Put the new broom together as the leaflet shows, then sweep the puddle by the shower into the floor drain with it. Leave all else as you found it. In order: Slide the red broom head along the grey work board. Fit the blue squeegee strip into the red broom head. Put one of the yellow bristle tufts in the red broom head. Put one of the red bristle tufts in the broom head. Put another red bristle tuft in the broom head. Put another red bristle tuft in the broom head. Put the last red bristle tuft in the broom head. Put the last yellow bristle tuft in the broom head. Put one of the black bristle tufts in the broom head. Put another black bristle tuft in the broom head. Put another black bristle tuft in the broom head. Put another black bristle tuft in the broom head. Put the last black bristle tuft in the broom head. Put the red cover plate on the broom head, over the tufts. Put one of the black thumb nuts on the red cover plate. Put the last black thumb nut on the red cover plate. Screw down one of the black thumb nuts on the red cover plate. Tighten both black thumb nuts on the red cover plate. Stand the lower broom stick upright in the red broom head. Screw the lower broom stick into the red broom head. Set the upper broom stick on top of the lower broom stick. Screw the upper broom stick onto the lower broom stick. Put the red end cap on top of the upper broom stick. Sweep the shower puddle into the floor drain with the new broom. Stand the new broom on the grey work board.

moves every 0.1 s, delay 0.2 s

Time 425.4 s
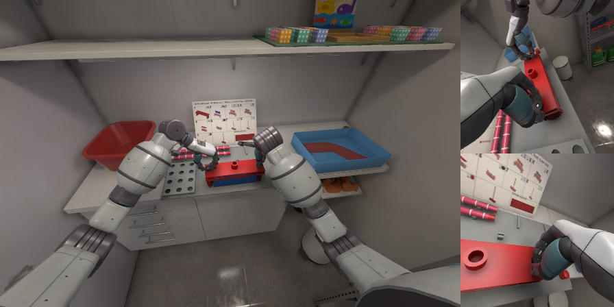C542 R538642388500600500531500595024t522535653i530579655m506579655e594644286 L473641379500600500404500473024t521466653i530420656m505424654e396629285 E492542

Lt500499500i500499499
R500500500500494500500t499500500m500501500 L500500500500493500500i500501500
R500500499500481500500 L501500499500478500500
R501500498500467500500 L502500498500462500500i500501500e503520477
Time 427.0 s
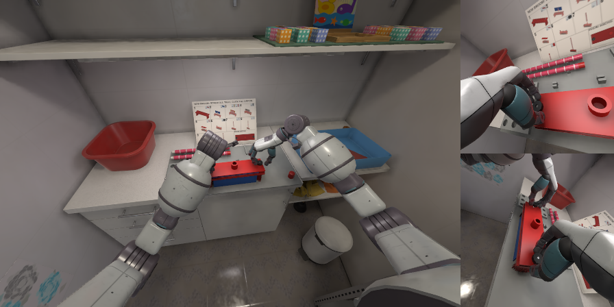C542 R539642387499600501401499517033t521531653i530584655m506585655e619622295 L473641379502600500561499421033t521469653i530416655m505416654e428646279 E492542

L500499500500500501500
R501501501
hold
R501501501
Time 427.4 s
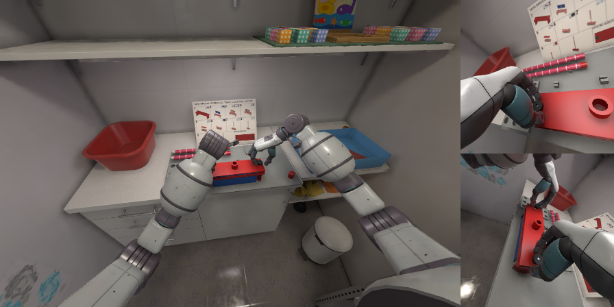C542 R539641387499600501402499517033t521531653i530584655m506585655e619622295 L473641379501600500561500421033t521469653i530416655m505416654e428646280 E492542

R500500501
hold
hold
hold
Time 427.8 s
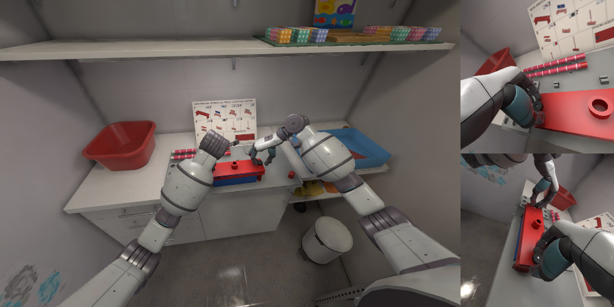C542 R540642388499600501402499517033t521531653i530584655m506585655e619622296 L473641379500600500561500421033t521469653i530416655m505416654e428646280 E492542

R499500501t500503500i500497500m500497500 Lt500498500i500502500m500502500
R497500501500502499500t500506500i500494500m500495500 L500501501500503500500t500496500i500505500m500504500
R497501501500514499500m500495500 L500501501500516500500t500496500i500505500m500504500e480499495
R498501500500528500500t500505500i500501500m500495500e504512481 L500501500500532500500t500496500i500505500m500505500
R499501499500541500500t500500499m500495500 L499500498500547499500t500500501i500505500m500504500
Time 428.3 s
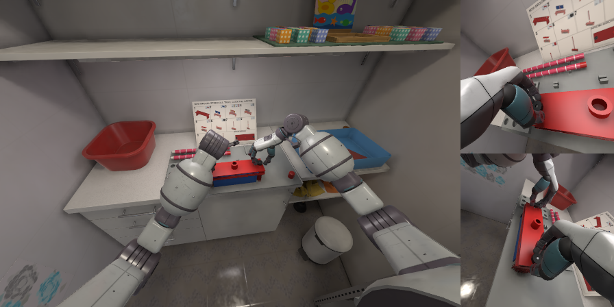C542 R539642388500600500403500524024t521536653i530580655m506580655e619623295 L473641379500600500554500416026t521466653i530420655m505419654e425645279 E492542

R498499499501549499500t500499500m500495500e499520474 L499500498500556499500t499501500i500505500m500505500
R498500500501554499500t500502499i499496499m500499499 L498500498500561498500i500501500m500505500
R497500500501555499500t501507499i499494499m500499499e477528485 L499500498500563498500m500505500
R498500501501554499500t502512497i500492498m500498498 L499500498499562498500t500495499i500504499m501500500
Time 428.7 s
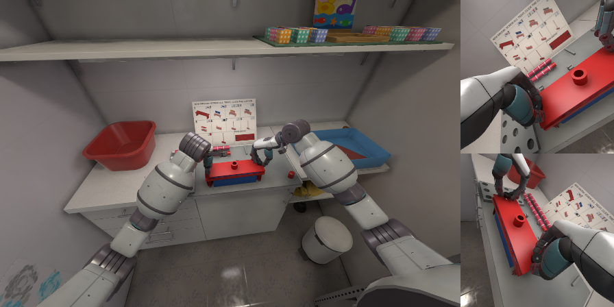C542 R538642388500600499437500577024t520535653i530582655m506576655e618631286 L473641379498600500485499401023t522467653i530423655m505425654e405641276 E492542

R498500501501552499500t502512497 L499500499499560498500t500491498i499508498m501500499
R499499502500549498500m500497499 L499499499499556497500t501487497i499510497m501501498e483474520
R499499502500545498500 L499499500499551497500m500502499
R499499502500531498500 L499499500499536498500t501489498m500503499
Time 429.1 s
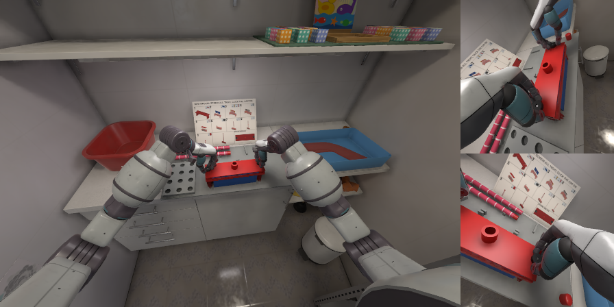C542 R538642388499600499496500600021t520537653i530580654m505577654e609639284 L473641378498600500423499437021t522465653i530423655m506425654e393632279 E492542

R499499500500515498500i499493498 L499498501499517499500
hold
R501499499500500499500t502508499i499495499 Lt500491498
Rt502507499m501499500 L500499499500500499500t500493498i500507498m500502499
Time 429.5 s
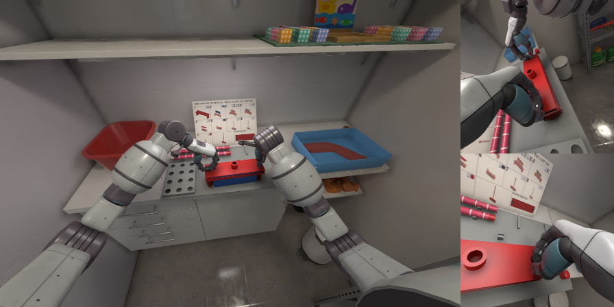C542 R538642388500600499532501595020t520537653i530580654m505576654e596643287 L473641378500600500404500473020t522464653i530423655m506424654e392625285 E492542

R500499500i500495499
hold
Rm500498499
hold
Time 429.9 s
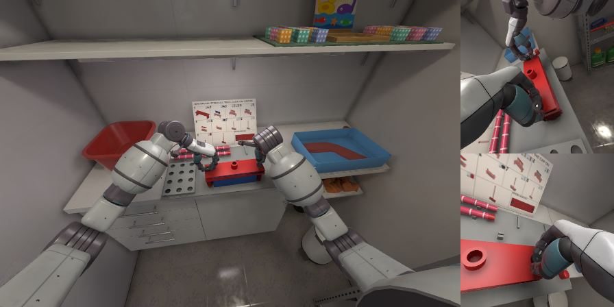C542 R538642388500600499531501595021t521537653i530580655m506577655e596643287 L473641378501600500404501473021t522464653i530423655m505424654e392625285 E492542

R500499499 L501499499
R499498499 L500498498
hold
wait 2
Rt501506499i500496499m500499500 Lt500495499i500505499m500501500
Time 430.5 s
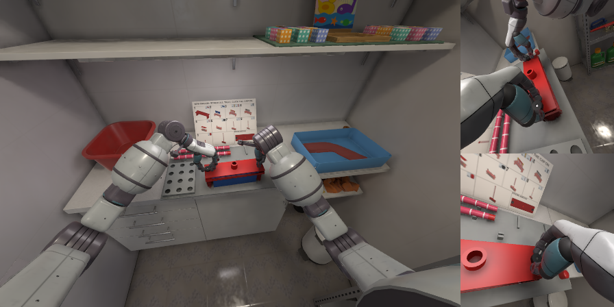C542 R538641388500600499531501595021t521537653i530580655m506577655e595643287 L473641378501600500404501473021t521465653i530423655m505425654e391625285 E492542

Rt500502500i500499500 Lt500499500i500501500
Rt500499500i500501500m500501500 Lt500501500i500499500m500499500
hold
Rt500499500i500501500m500501500 Li500499500m500499500
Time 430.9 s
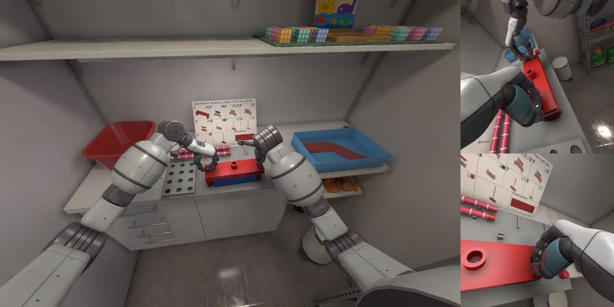C542 R538641388500600499531501595022t521536654i530581655m506577655e595643287 L473641378501600500404501473022t521466653i530422655m505424654e391625285 E492542

Rt500499500i500501500m500501500 Lt500501500i500499500m500499500
Rt500496500i500503500m500503500 Lt500503500i500497500m500496500
Ri500505500m500504500 Lt500504500i500496500m500495500
Ri500503500m500504500 Lt500503500i500496500m500495500
Ri500500499m500503500 Lt501500500i500497500
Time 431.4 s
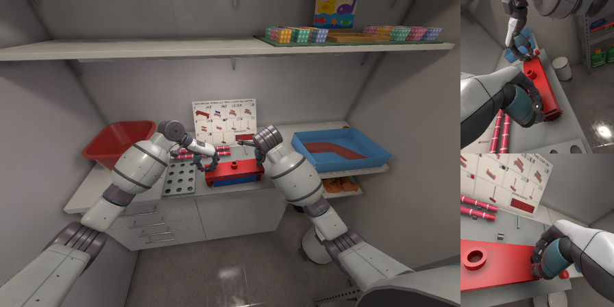C542 R538641388500600499531501595027t521534654i530583655m506579655e595643288 L473641378501600500404501473026t521468653i530420655m505422654e392625285 E492542

R500500500i500498500 Lt500498500m500498500
Li499499499
hold
hold
R500500500500497500500 L500500501500496501500
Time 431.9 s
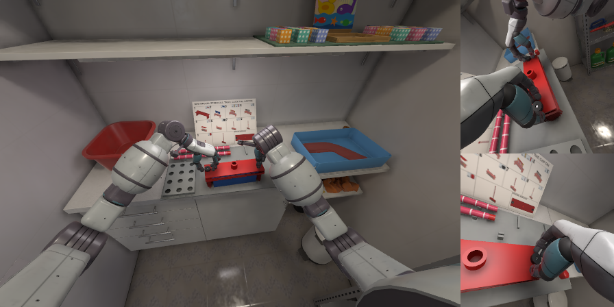C542 R538641388500600499531501595032t521532654i530585655m506584655e595643287 L473641378501600500404501473032t521468653i530416655m505416654e392625285 E492542

R500500499500484500500 L501500501500481501500
R501500499500470501500 L501500500500465501500
R503499498500460501500 L501500499500452500500e504523475
R503499498500456501500 L501499499501446500500
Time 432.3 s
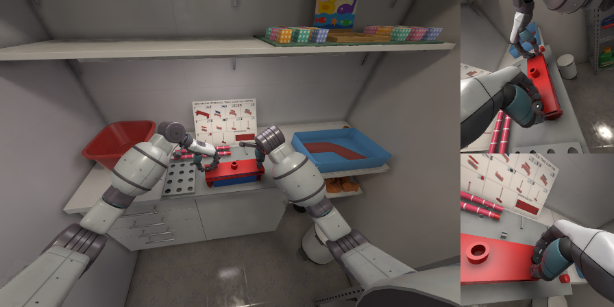C542 R538642388501600499518501598032t521532654i530585655m506584655e598642286 L473641378500600499409500457032t521468653i529416654m505416654e392626284 E492542

R502500499500453502500 L501499500501442501500
R502500500499451502500i499498499 L501499501501441502500
R502500502499450502500 L501499502501439502500
R502500502499449502500 L501500502501438502500
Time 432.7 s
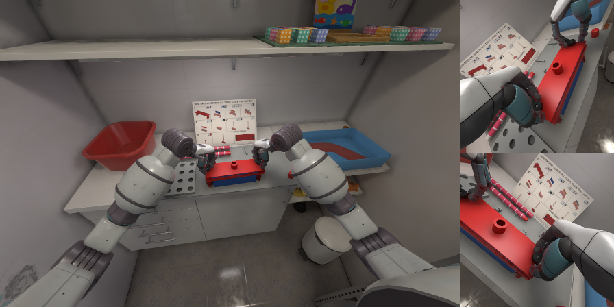C542 R538641388502600500458501591032t521532654i530585655m506584655e613635285 L473641378501600499463499407032t521468653i529416654m505416654e396635276 E492542

R502500502499451503500e506480520 L501500501501440502500
R502499502499455503500i500498500 L500499501501445502500
R501499502499469502500 L500498500500463502500
R500499501500485501500 L500499500500483502500
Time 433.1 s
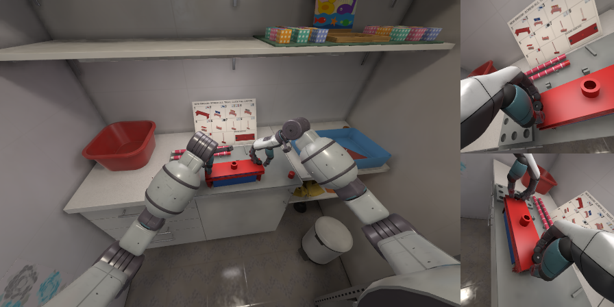C542 R539642388501600500410501544032t521532654i529585654m506584655e621625290 L473641378502600499544499410032t521468653i529416654m505416654e416644278 E492542

hold
Ri501497500
L500499499500500501500
Rt500504500i500499500m500496500 Lt500497500i500502500m501503500
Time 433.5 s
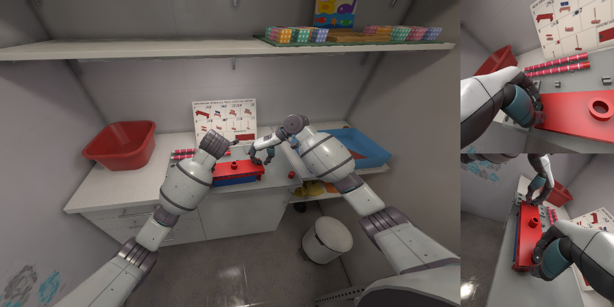C542 R539642388500600500403500524032t521532654i529584655m506584655e620622295 L473641378501600500564499423032t521468653i529415654m505416654e426644281 E492542

Rt500506500m500494500 Lt500495500i500504500m501505500
R499500499t500506500m500494500 L499500500t500495500m500505500
Rt500505499m500499499 Lt500501500i500504500m500505500
R499500499500506500500t500505500 L498500500500506500500t500501500i500504500m500505500
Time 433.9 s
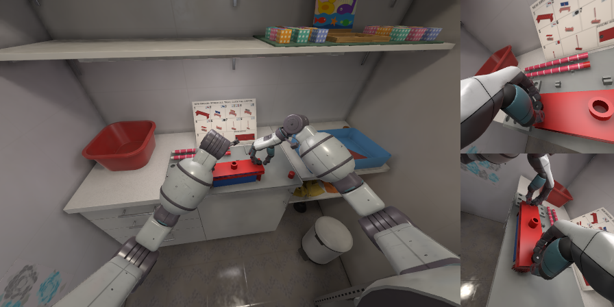C542 R539641388500600500403500524025t521537654i530584655m506580655e619622295 L473641378500600500564500423025t521466653i529419654m506421654e426644281 E492542

R499500499500519500500t500502499i500497499m500497499 L499500500500522500500i500504500m500505500
R498500498500533500500t501505499i500495499m500495499 L499500499500540500500i500499500m500505500
R497500497500544500500t502508497i500493498m500494498e501518476 L500500498500553499500t500497500i500501500m500500499
R497500498500550499500t502510497i500493498m500494498 L500500498500560499500t500493498i500504499m500500499
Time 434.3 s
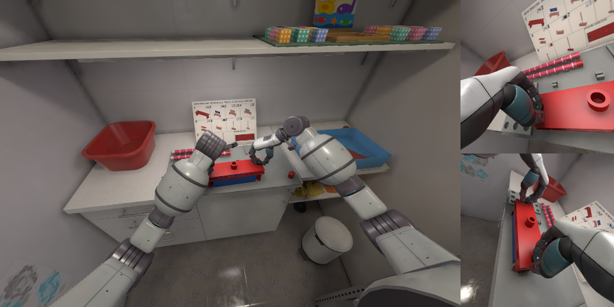C542 R538642388500600500408500540023t521539653i530583655m506580655e620623293 L472641378499600500548500412023t521467654i529422655m506426655e422644280 E492542

R497500499501553499500 L500500498500562498500t501489497i500507498m500501499
R497500500501553499500i500495499m501496499e472527490 L500500499500562498500t501490497i500509497m500503499
R497500501501551500500 L499499499499560497500i500508498
R497499501501549499500 L499499499499558497500
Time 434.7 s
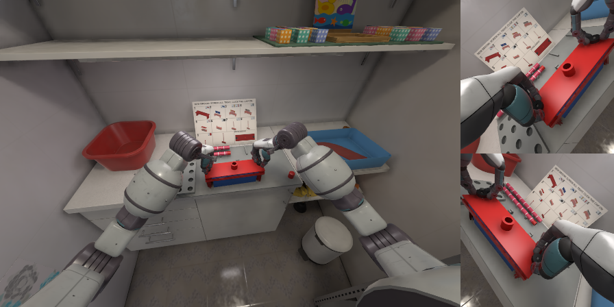C542 R538642388500600499463501593021t521538653i530581654m505578654e615634284 L473641378497600500459499409020t522464653i530421654m506426654e397636276 E492542

R497499502501547499500 L499499500499555497500
R497499502501542498500 L499499500499549498500t500491498
R498499501501526498500 L500499500499531498500
R499499500500510498500
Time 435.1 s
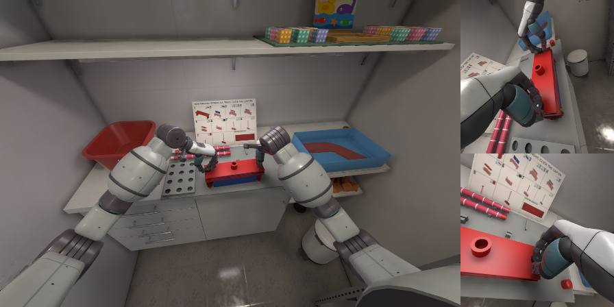C542 R537642388498600500526500596021t521538653i530581654m506578655e598642286 L472641377499600501407500462020t522464653i530421655m506426654e389625283 E492542

hold
Rt502509498i500496499 L501499499500500500500t500494499i500505499m500501500
R500499500500500500500t501507498i500497499m500497499
Lt500494499
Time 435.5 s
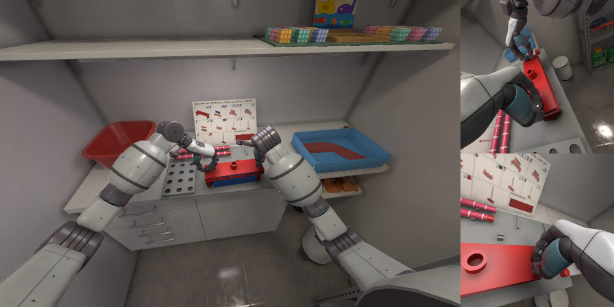C542 R537642388500600500535500594021t521539653i530581654m506578655e595643288 L472641377500600501404500472020t522465653i530422655m506426654e389624285 E492542

Rt500503500i500498500m500499500 Lt500497499i500502499
Rt499500500i500499500m501500500 L500499500t500500499i499500500m500500499
R500500500t500499500i500501500m500501500 Lt500501500i500499500m500499500
hold
Rt500499500i500501500m500501500 Lt500501500i500499500m500498500
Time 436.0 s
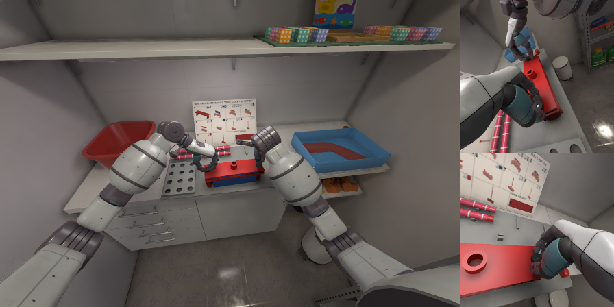C542 R537642388499600500535500594024t521537653i530582655m506579655e595643288 L472641378500600501404500473023t522466653i530420655m505426654e389624285 E492542

Rt500499500i500502500m500502500 Lt500502500i500498500m500497500
Rt500497500i500503500m500503500 Lt500504500i500496500m500496500
Ri500502500 Lt500503500
Rt500497500m500503500 Lt500501500m500494500
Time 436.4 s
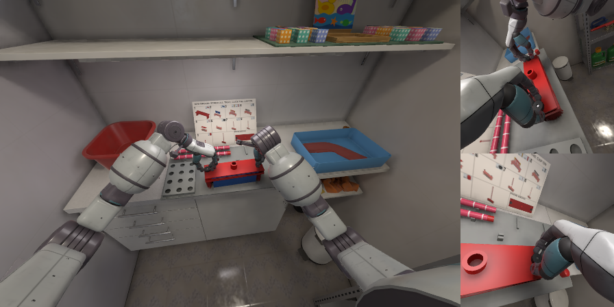C542 R537642388500600500535500594027t521535653i530585655m506581655e595643288 L472641378500600501404501473028t522469653i530418655m505423654e389624285 E492542

Ri500499500m500502499 Lt500498500
hold
Rt501499500i499499500
R500500500500490500500 L500500500500488500500
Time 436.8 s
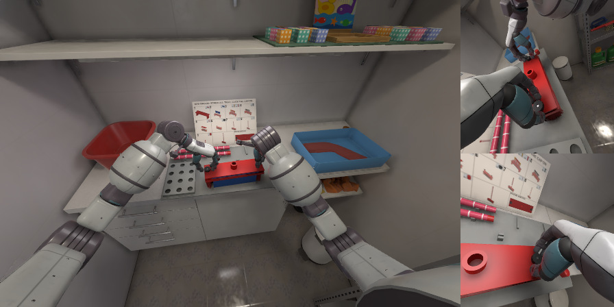C542 R537642388500600500535500594031t521533653i530585655m506584654e595643288 L472641378500600501404500473032t522469653i530416655m505417654e389624285 E492542

R500500499500475500500 L501500500500471500500e500514483
R502499498500463500500 L501501500500456500500m500499500
R503498498500457501500 L502499500500449501500
R503499499500454501500 L502499500501446501500e519525484
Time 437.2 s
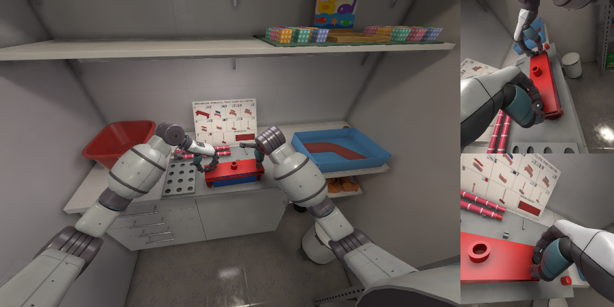C542 R537642388501600500507500600032t522532653i529584655m506584654e604640286 L473641378500600500419500442031t522468653i530416655m505416654e390628280 E492542

R503501500500452502500 L502500501501443501500
R503501501499450502500 L501501501501441501500
R503499502499448502500 L500499502501439501500
R503498502499449502500i501498500e512476519 L500498502501439502500
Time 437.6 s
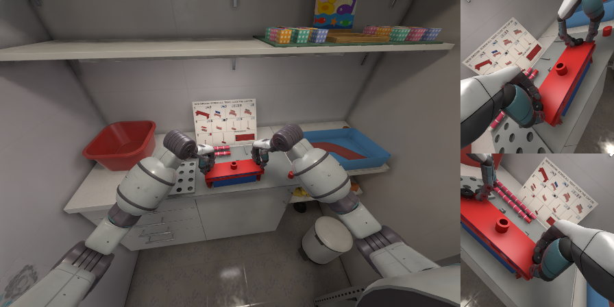C542 R538642388501600500444501583032t522532653i529585655m506584654e619630286 L473641378501600499483499402032t522468653i530416655m505416654e400638275 E492542

R502499502499451502500 L500499501500442502500
R502499502499460502500i500499500 L500499501500452502500
R501499502500477501500 L501500500500473502500
L500500500
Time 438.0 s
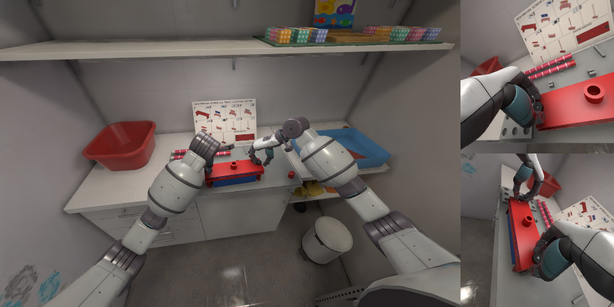C542 R538642388501600500407501537032t522532653i530584655m506584654e621624292 L472641378502600500551499414032t521468653i530416655m505416654e417644279 E492542

L499499499500499502500
hold
Rt500501500 Li500503499
R500501501t500504500m500496500 L500501500i500506499m501504500
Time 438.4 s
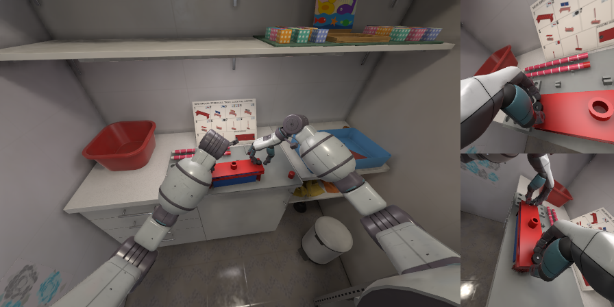C542 R539641389500600501403500525032t522532653i530585655m506584654e621621295 L473641379501600500563500423032t521469653i530416655m505416654e425644281 E492542

Rt500505500 L499501499
R499501500m500496500 Li500504500m500504500
R499501500500501500500t500504500m500496500 L498500498500501500500i500503500m500504500
R499501499500512500500t500504500m500501500 L499500498500514500500i500503500m500504500
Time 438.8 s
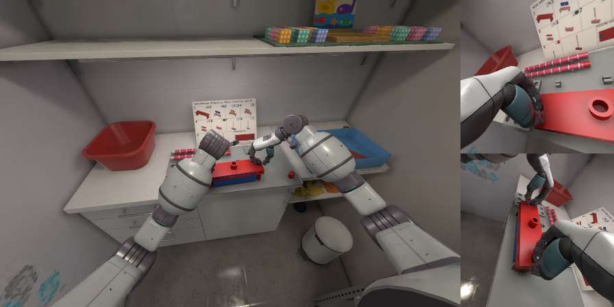C542 R538641389500600500403500525027t522536653i530585655m506581654e620621295 L472641378500600500563500423028t522468653i530421654m506419654e425644281 E492542

R499501499500526500500m500501500 L500501498500531500500i500499500m500504500e465497489
R498501497500539500500t500502499i500497499m500499499 L500500498500547500500m500504500
R497499498500547500500t501504498i500495499m500496499e498520477 L500500498500557499500m500504500
R497499499501552500500t501508497i500493498m500494498 L500499498500562498500t500498500i500502500m500499500
